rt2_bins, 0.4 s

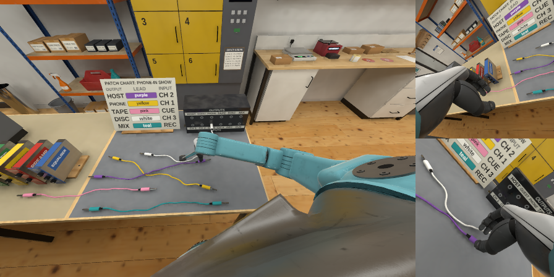R 453 -178 911, -4 1 -100, 96 -29 -4, 24, tips 15 27 124, 24 66 125, 6 66 125. L 427 398 1123, -1 0 -100, -100 0 1, 24, tips 15 -28 124, 24 -67 126, 7 -66 125. Base. Head -28 48. Camera 110 -37 1450, 59 -31 -75, -47 -88 0

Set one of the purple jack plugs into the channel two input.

0 127 130 110 127 126 131 191 128 128 128 128 128 128 128 128 128 128 128 128 128 128 128 191 128 128 128 128 128 128 128 128 128 128 128 128 128 128
